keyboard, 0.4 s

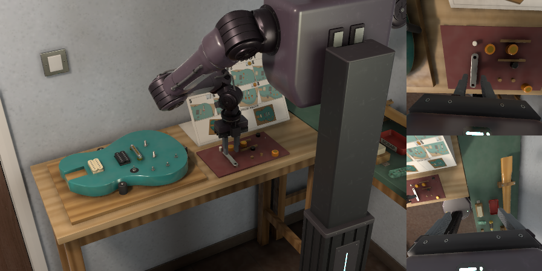R 489 637 1673, 0 100 0, 93 0 37, 110. L 65 986 1499, -1 100 0, 92 1 39, 30. Base. Camera 1045, -2 52 85, 100 3 0

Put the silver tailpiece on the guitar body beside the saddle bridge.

L> d2 f2
